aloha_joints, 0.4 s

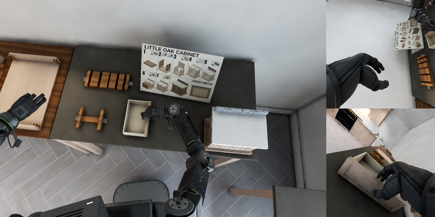R joints 31 27 -39 62 100 -60 -86, 530 -125 928, 7 34 -94, 20 92 35, 30, tips 12 18 104, 20 61 105, 5 60 105, -8 34 56, -18 33 50. L joints 119 86 -112 124 85 -25 -30, 519 270 1313, 71 0 -71, -36 86 -35, 28, tips 13 -19 104, 20 -59 105, 5 -60 106, -8 -34 55, -18 -33 50. Torso joints 914. Base. Camera 170 -165 2087, 33 -4 -94, -10 -99 1
[2.078, 1.496, -1.961, 2.165, 1.487, -0.442, -0.523, 0.35, 0.013, -0.019, 0.104, 0.020, -0.059, 0.105, 0.005, -0.060, 0.106, -0.008, -0.034, 0.055, -0.018, -0.033, 0.050, 0.547, 0.480, -0.675, 1.077, 1.745, -1.044, -1.498, 0.37, 0.012, 0.018, 0.104, 0.020, 0.061, 0.105, 0.005, 0.060, 0.105, -0.008, 0.034, 0.056, -0.018, 0.033, 0.050, 0.914, 0.000, 0.000, 0.000]

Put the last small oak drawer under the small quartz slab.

[2.078, 1.497, -1.961, 2.165, 1.488, -0.442, -0.524, 0.35, 0.013, -0.018, 0.104, 0.020, -0.059, 0.105, 0.005, -0.061, 0.106, -0.008, -0.035, 0.055, -0.018, -0.033, 0.049, 0.547, 0.470, -0.674, 1.056, 1.744, -1.042, -1.515, 0.36, 0.012, 0.019, 0.104, 0.020, 0.059, 0.105, 0.005, 0.059, 0.105, -0.008, 0.034, 0.056, -0.018, 0.033, 0.050, 0.914, 0.000, 0.000, 0.000]
